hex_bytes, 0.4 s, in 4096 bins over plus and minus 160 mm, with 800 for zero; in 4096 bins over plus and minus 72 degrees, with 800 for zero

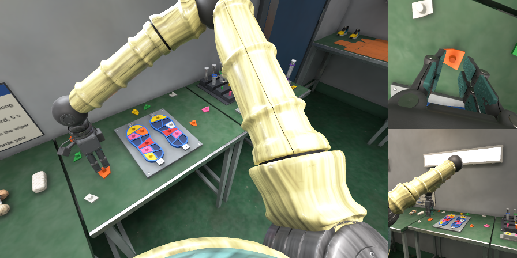R -345 557 418, 0 100 -1, -63 1 78, 34. Base. Camera 1482, 0 69 73, 100 0 0

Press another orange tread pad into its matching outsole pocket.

7FB8038D6800800800D86800800800
